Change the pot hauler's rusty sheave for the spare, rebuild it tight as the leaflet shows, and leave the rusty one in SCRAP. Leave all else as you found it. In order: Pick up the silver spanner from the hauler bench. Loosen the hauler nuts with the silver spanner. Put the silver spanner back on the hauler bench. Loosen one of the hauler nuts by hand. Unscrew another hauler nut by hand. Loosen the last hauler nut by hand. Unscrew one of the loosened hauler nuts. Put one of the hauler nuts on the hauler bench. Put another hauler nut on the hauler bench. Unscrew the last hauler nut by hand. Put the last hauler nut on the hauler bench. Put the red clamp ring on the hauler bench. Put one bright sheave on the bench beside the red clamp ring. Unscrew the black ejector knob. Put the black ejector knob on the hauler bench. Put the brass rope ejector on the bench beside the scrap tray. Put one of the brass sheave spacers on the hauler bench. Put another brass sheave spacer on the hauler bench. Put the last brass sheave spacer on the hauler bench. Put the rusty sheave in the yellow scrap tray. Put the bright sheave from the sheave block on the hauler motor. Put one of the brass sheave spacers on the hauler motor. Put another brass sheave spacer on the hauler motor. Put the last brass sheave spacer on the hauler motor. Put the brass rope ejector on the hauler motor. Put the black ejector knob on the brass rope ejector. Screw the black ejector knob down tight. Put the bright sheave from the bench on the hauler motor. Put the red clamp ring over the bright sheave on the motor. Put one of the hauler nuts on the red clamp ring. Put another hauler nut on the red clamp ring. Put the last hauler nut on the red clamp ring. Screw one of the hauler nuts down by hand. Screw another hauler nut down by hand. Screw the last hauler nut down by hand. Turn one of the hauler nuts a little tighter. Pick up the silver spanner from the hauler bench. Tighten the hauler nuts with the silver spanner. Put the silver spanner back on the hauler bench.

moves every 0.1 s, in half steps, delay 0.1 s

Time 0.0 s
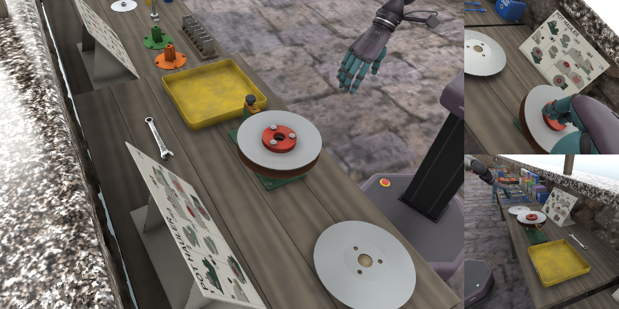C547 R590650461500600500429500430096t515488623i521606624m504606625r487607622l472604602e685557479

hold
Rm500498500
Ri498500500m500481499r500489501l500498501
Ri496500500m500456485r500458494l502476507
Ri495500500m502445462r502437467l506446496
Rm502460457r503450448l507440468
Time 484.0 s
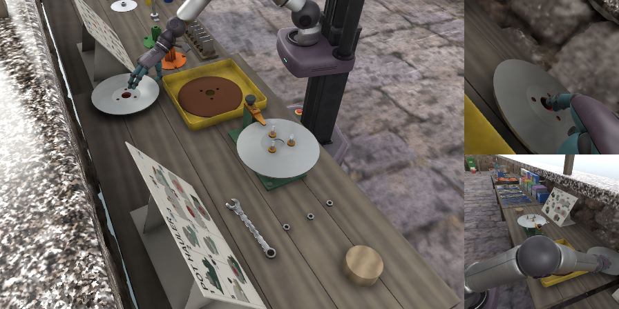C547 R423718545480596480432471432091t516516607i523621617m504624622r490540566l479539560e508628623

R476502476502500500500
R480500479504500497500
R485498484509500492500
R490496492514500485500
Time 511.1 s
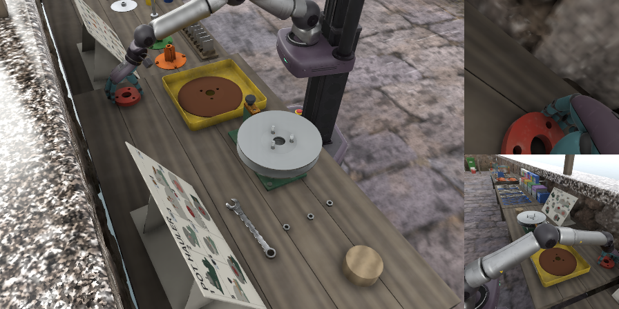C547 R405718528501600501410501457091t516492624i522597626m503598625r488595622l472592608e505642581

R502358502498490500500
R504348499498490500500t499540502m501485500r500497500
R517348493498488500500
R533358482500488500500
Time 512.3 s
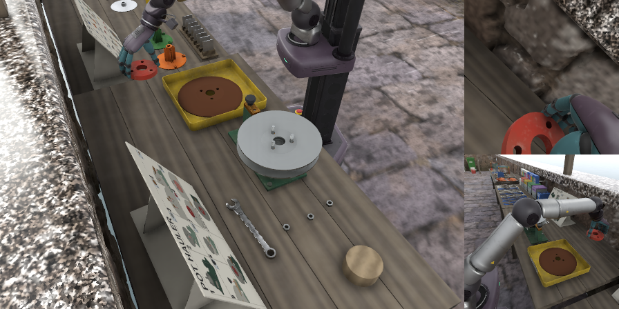C547 R431678510500600500419500441091t515492624i522597625m503599625r487595622l472592608e523618581

R633496422500490500500
R633498422500488500500
R633498422500488498500
R631496423498488498500t499539502i498479501r501496500
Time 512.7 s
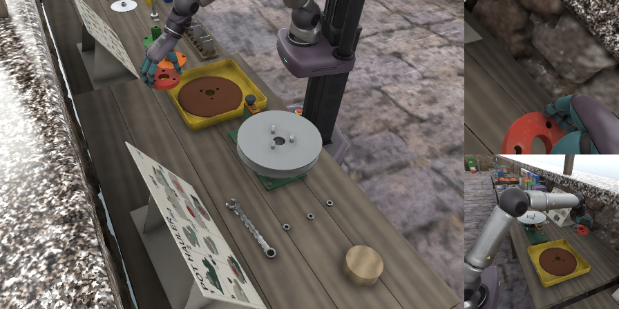C547 R451678498500600500422500437091t515492624i522597625m503599625r487595622l472592608e534612578

R631496423500488500500
R631496425500488500500
R631496423500488500500
R631496423498490500500
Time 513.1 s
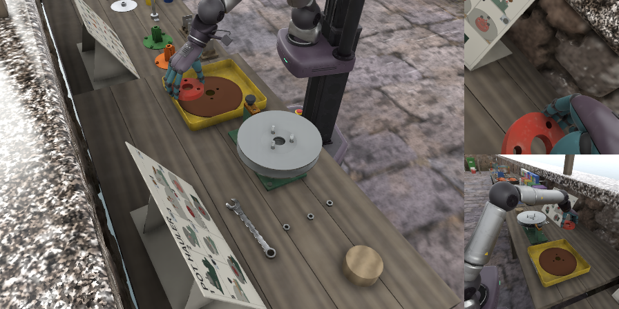C547 R473678483500600500427500432091t515492624i521597625m503598625r488595622l472592608e545608574

R631498423498490500500
R631496423500490500500
R631496423500488500500
R631496423500488500500
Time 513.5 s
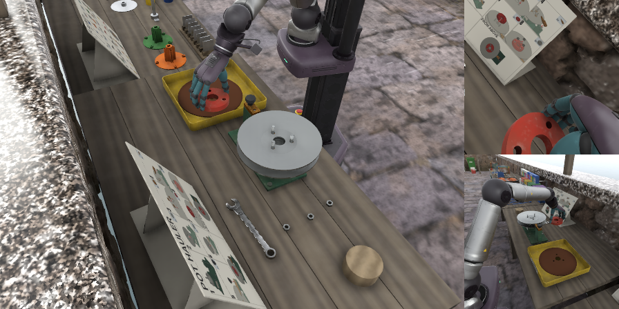C547 R491678472500600499430499428091t515492624i521597625m503598625r488595622l472592608e551608571

R633496422500488500500
R633498422500488500500
R631496423498488500500
R631496425498490498500
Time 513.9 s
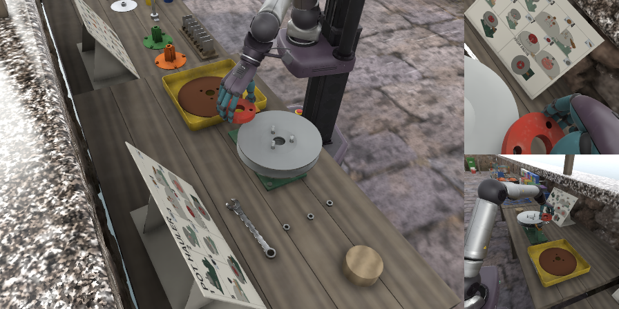C547 R511678459500600500435500424091t515492624i521597625m503598625r488595622l472592608e557609565

R624496428498490500500
R614500434500490500500
R587510451500492500500t499538502m502485500
R557522468500494500500
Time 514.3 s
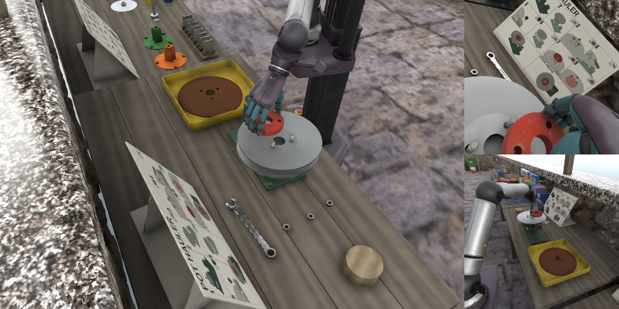C547 R530678447500600499439499420091t515492624i521597625m503598625r488595622l472592608e563613558

R530520487
R513512496
hold
hold
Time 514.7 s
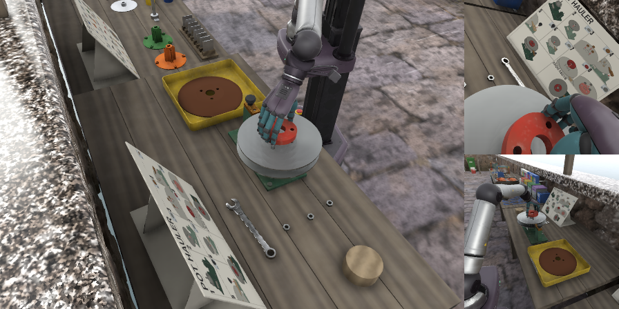C547 R537681443500600499442499419091t515492624i521597625m504599625r488595622l472592608e566615555

hold
hold
R503496504502500500500
R503498506506500499500
R505502505
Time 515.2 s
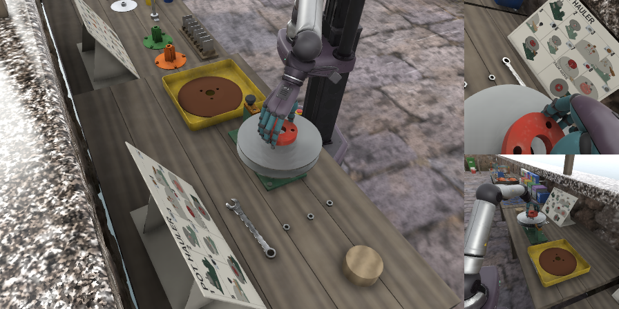C547 R537682443500600500442500419091t515492624i521597625m504599625r488595622l472592608e565615554

R503506506
R503510504502500500500
R503512504
R503512504
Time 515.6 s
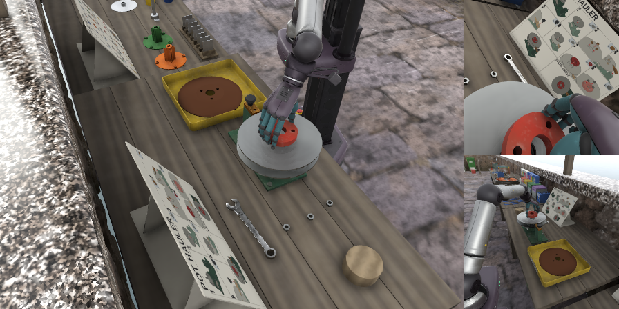C547 R538683443501600502442502419091t515492624i521597625m504599625r488595622l472592608e565616554

R503512504
R500512502
R500512502
R500512502t500537503i498478501r501495501
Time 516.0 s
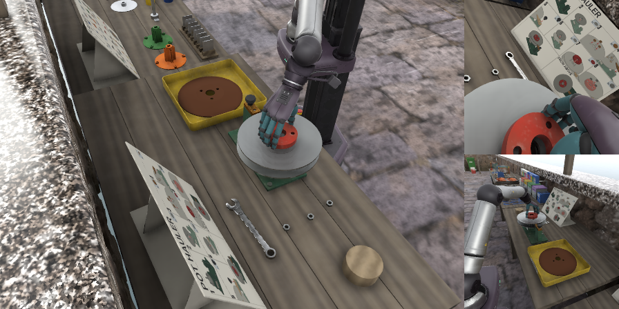C547 R538686443501600502442502419091t515492624i521597625m504599625r488595622l472592608e565616553

R501512504
R503512504
R503512504i498479501m501485500r501497500
R502510502
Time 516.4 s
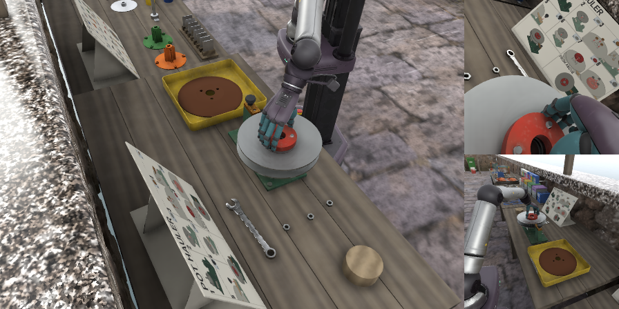C547 R538688444501600502441502419091t515491624i521597626m504598625r488595622l472592608e565617553

hold
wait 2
R501500504t500518503i499489501m501492500r500498500
Rt500499500i500499500m500499500r500499500
Rt500498499i500502500m500502500r500502500l500502499
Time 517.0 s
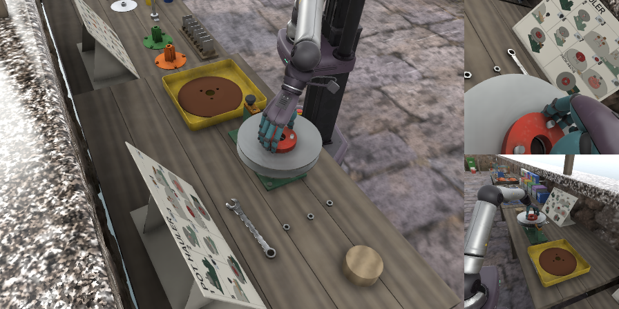C547 R538689443501600502442502419092t515491624i521597625m504598625r488595622l472592608e565617552

Rt500497499i500504500m500505500r500505500l500504498
Rt500493496i500512497m500513498r500515498l500509496
Rt500489494i499514495m500517495r500516496l500517491
Rt500494496m500516494r500512496
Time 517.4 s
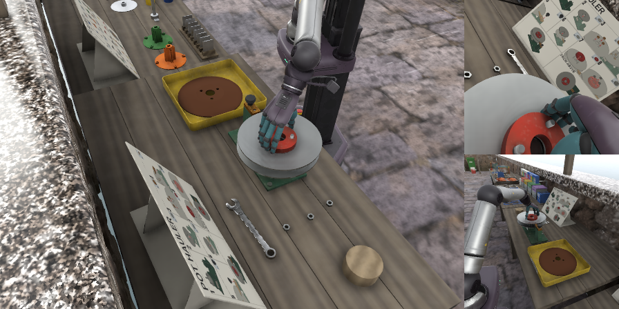C547 R538689444501600502441502419096t515484621i522606624m504607624r488606621l472597606e566617553

Ri500504497m500507496l500508495
Rm500499500l500504497
Rt500500501m500496502l499504497
R500490502
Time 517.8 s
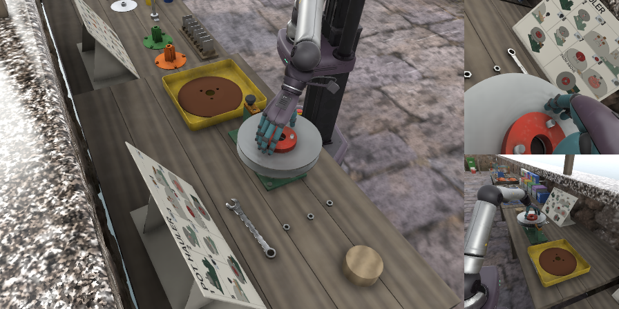C547 R538689444501600502442502419096t515480618i521613620m504617620r488614618l473607600e566617553

R500474502
R500454502
R502436502
R502430502l500503498
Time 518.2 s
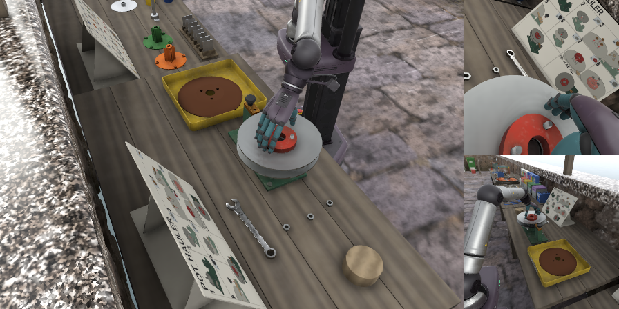C547 R538687444501600502442502419096t515480619i521613620m504614621r488614618l472609599e565617553

R502428502
R500442502
hold
R500482502
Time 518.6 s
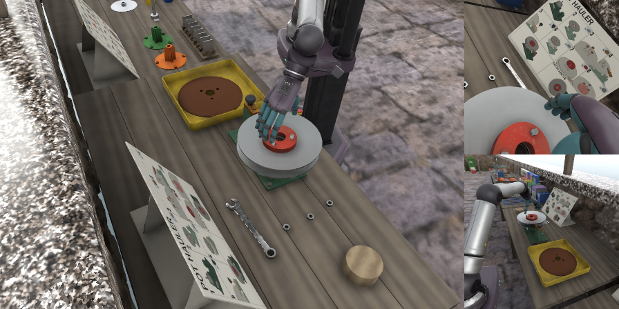C547 R538676443501600502441502419096t515480619i521613620m504614621r488614618l472612597e565615554

hold
hold
hold
hold
B498504500
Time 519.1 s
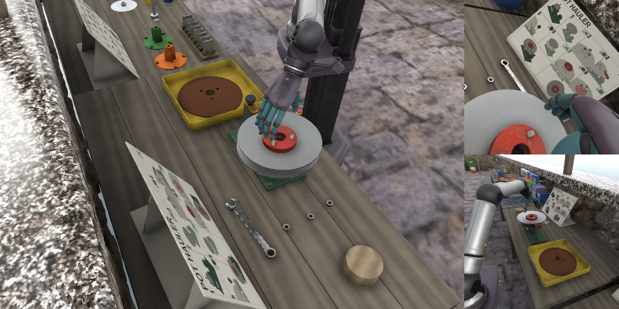C547 R538674443501600502441502419096t515480619i521613620m504614621r488614618l472612597e565615554

B495510500
B491518500
B487526500
B483534500
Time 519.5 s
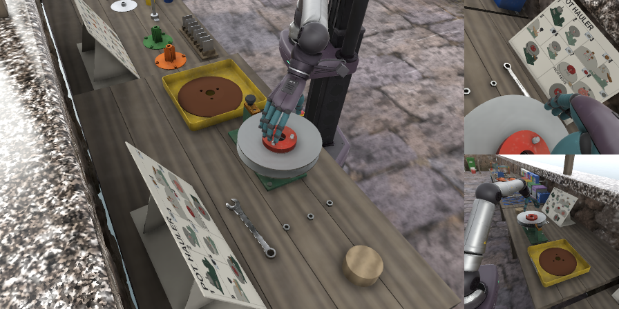C547 R542674438501600502442502419096t515480619i521613620m504614621r488614618l472612597e570616549

B479540500
B476546501
B474551501
B472556500
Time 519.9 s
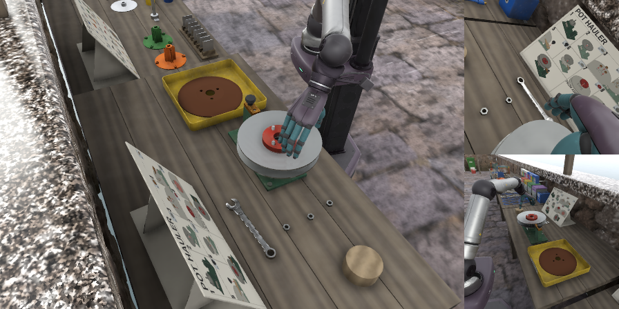C547 R555674422501600502442502419096t515480619i521613620m504614621r488614618l472612597e583616533

B470560500
B467563500
B466565501
B466567500
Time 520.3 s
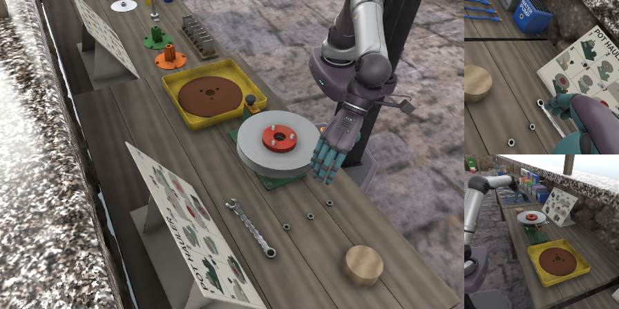C547 R571675403501600502442502419096t515480619i521613620m504614621r488614618l472612597e596616517

B466568500
B466567500
B466566501
B467563501
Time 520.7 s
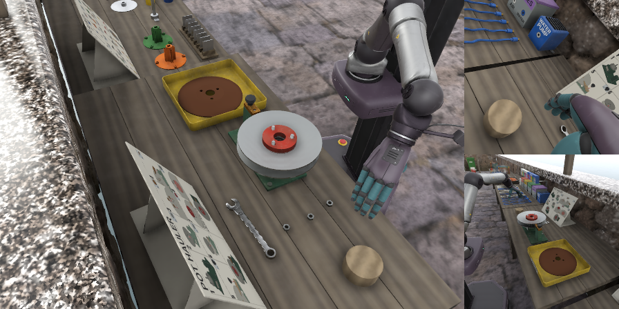C547 R593675376501600502442502419096t515480619i521613620m504614621r488614618l472612597e621615487

B469560500
B471556500
B474552500
B477547501
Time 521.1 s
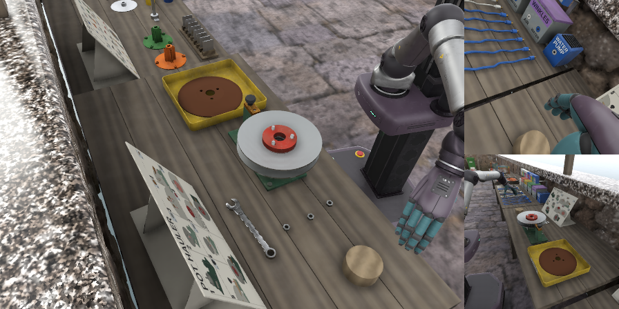C547 R609674358501600502442502419096t515480619i521613620m504614621r488614618l472612597e634615472

B480541500
B483534500
B486526500
B490519501
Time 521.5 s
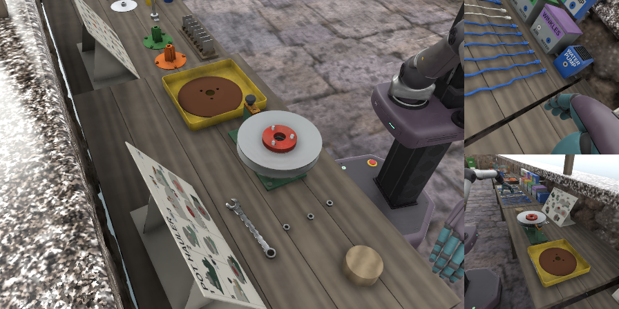C547 R620674344501600502442502419096t515480619i521613620m504614621r488614618l472612597e646615457

B494511500
hold
hold
hold
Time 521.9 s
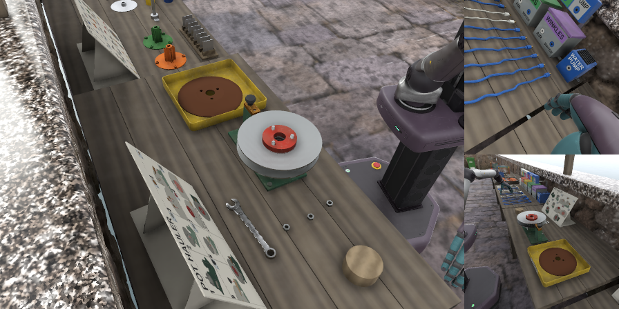C547 R623674341501600502442502419096t515480619i521613620m504614621r488614618l472612597e650615452

hold
hold
hold
hold
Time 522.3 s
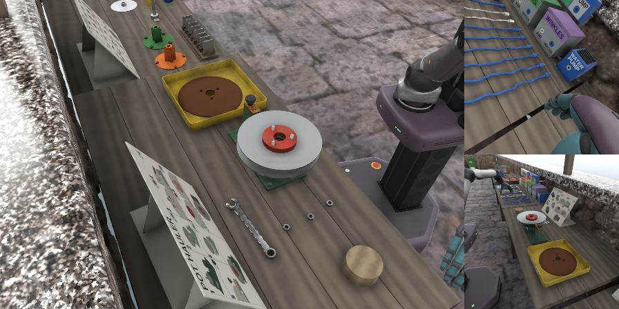C547 R623675341501600502442502419096t515480619i521613620m504614621r488614618l472612597e650615452

hold
Rt500501500i499500501m500497500
Rt500502501i497498502m500477500r499486503l500496503
Rt500505503i495495503m501449487r499457498l502471510
Rt500506503i495493503m502441465r501434472l505440499
Rt500506502i497494502m502457456r503445448l507435468
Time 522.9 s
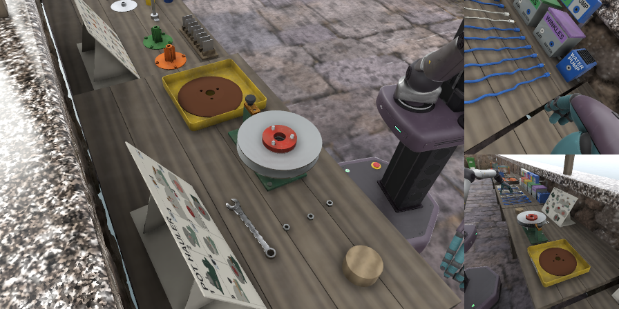C547 R623674341501600502442502419094t515483621i517610622m504574615r487582619l473592606e650615452

Rm502482472r502473457l505460456
Rr501495480l502489466
Rm500499494
Rr500500498l500501496
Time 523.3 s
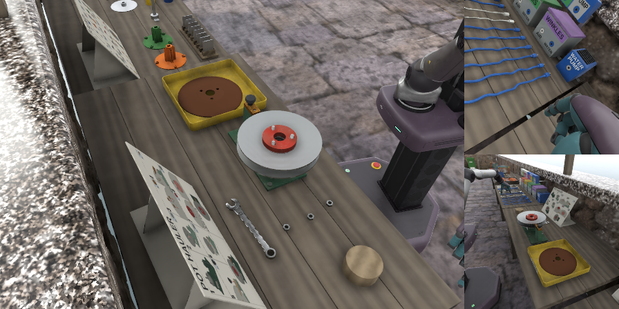C547 R623674341501600502442502419072t515488623i515605624m506544579r490540570l479538563e650615452

Rt500504501i500496501m500499497r500500496l500500498
R500482502t500516501i499482498
R501458504t500518496i499483497
R476448516500502500500t500515492i500485489
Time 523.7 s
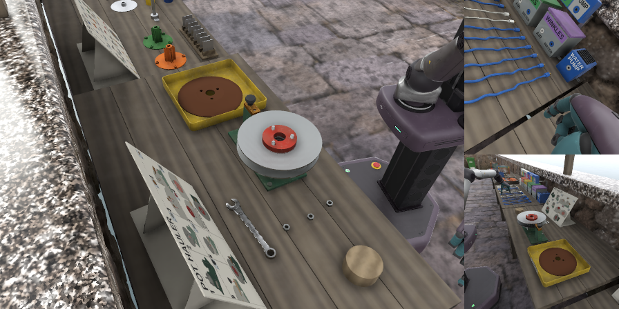C547 R623674341501600502442502419062t515494624i515598625m506543575r490540567l478539560e650615452

R443452536500506500500t501513484i502488485
R408468556500508500500t501511487i501489488
R384482571500508500500t501513491i501490494
R373492577498508500500t499504499i499501500r500500499
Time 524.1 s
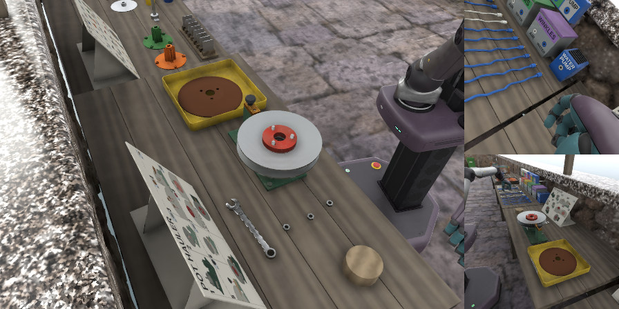C547 R616667345501600502440502420030t516515609i516577609m506543575r490540567l478539560e648613455

R368496580498508500500t501511497i502491497m500500498r500500498l500501498
R368498580498510500500t501502499i501496499m500500499r500500499l501500500
R368498580500510500500t501501499
R368498580500510500500t500499500m500500501r500500501
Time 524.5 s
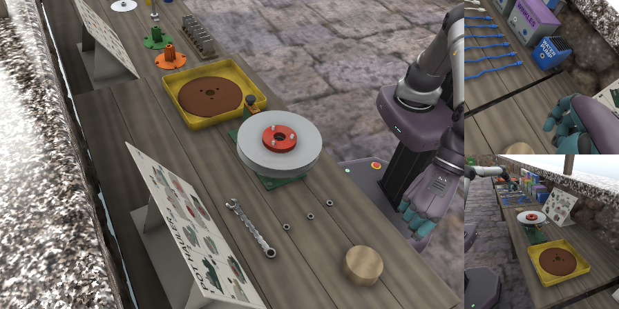C547 R597667356501600502437502423016t517525606i518569606m506543573r490540565l478539559e641609463

R366498580500508502500t500505499i501494499m500501500r500500499l500500499
R368498580498508502500t500499501i500500501m500500501r501500500l500501500
R368498580498508502500t500500501r500500501
R368498580498510500500i499503501r500500501l500500501
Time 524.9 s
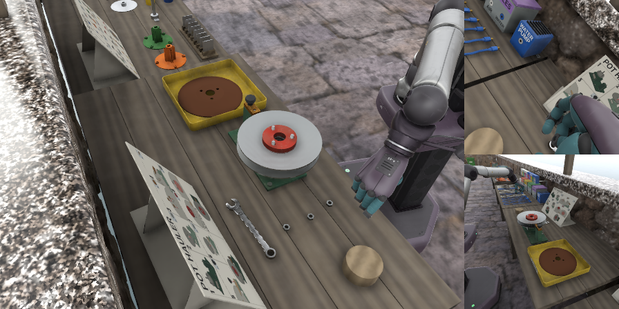C547 R573667370500600501433501426015t517525606i518567607m506544574r490540566l479539559e633608470

R368498580500510500500
R368504580500510500500
R370510579500510500500
R386540570498510500500
